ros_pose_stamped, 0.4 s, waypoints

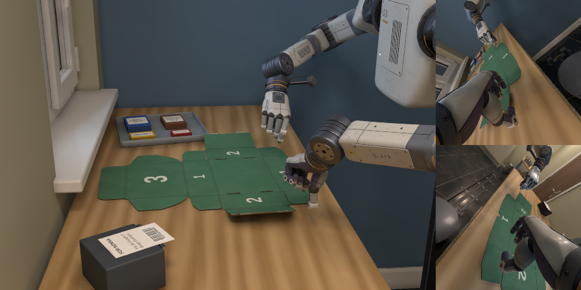R 358 -181 47, 14 10 -99, 4 99 10, 30, tips 16 16 107, 16 78 108, 6 43 74, -10 40 66, -22 39 60. L 357 186 46, 14 -10 -99, -4 99 -10, 29, tips 15 -16 107, 16 -78 107, 6 -44 74, -10 -40 66, -22 -39 60. Base. Camera 620 1270 579, -6 -94 -35, -100 7 0
right_pose: {position: {x: 0.3576, y: -0.1812, z: 0.0474}, orientation: {x: 0.021, y: 0.996, z: 0.049, w: 0.069}}
right_gripper: {position: 0.0297}
right_thumb: {thumb_x: 0.0161, thumb_y: 0.0159, thumb_z: 0.1069}
right_index: {index_x: 0.0159, index_y: 0.0778, index_z: 0.1077}
right_middle: {middle_x: 0.0059, middle_y: 0.0435, middle_z: 0.0745}
right_ring: {ring_x: -0.0099, ring_y: 0.0400, ring_z: 0.0658}
right_little: {little_x: -0.0217, little_y: 0.0388, little_z: 0.0597}
left_pose: {position: {x: 0.3565, y: 0.1862, z: 0.0463}, orientation: {x: -0.022, y: 0.996, z: -0.050, w: 0.069}}
left_gripper: {position: 0.0294}
left_thumb: {thumb_x: 0.0155, thumb_y: -0.0165, thumb_z: 0.1067}
left_index: {index_x: 0.0162, index_y: -0.0780, index_z: 0.1071}
left_middle: {middle_x: 0.0060, middle_y: -0.0436, middle_z: 0.0744}
left_ring: {ring_x: -0.0100, ring_y: -0.0399, ring_z: 0.0664}
left_little: {little_x: -0.0216, little_y: -0.0389, little_z: 0.0595}
base: {forward: 0.0000, left: 0.0000, turn_left: 0.000}

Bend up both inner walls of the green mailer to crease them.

right_pose: {position: {x: 0.4342, y: -0.2804, z: 0.0504}, orientation: {x: -0.008, y: 0.996, z: 0.052, w: 0.068}}
right_gripper: {position: 0.0293}
right_thumb: {thumb_x: 0.0160, thumb_y: 0.0159, thumb_z: 0.1069}
right_index: {index_x: 0.0163, index_y: 0.0783, index_z: 0.1072}
right_middle: {middle_x: 0.0057, middle_y: 0.0435, middle_z: 0.0748}
right_ring: {ring_x: -0.0100, ring_y: 0.0401, ring_z: 0.0662}
right_little: {little_x: -0.0214, little_y: 0.0386, little_z: 0.0596}
left_pose: {position: {x: 0.4043, y: 0.1769, z: 0.0505}, orientation: {x: -0.013, y: 0.996, z: -0.051, w: 0.069}}
left_gripper: {position: 0.0289}
left_thumb: {thumb_x: 0.0155, thumb_y: -0.0162, thumb_z: 0.1066}
left_index: {index_x: 0.0162, index_y: -0.0781, index_z: 0.1071}
left_middle: {middle_x: 0.0058, middle_y: -0.0436, middle_z: 0.0740}
left_ring: {ring_x: -0.0100, ring_y: -0.0400, ring_z: 0.0659}
left_little: {little_x: -0.0211, little_y: -0.0388, little_z: 0.0588}
base: {forward: 0.0000, left: 0.0001, turn_left: 0.000}
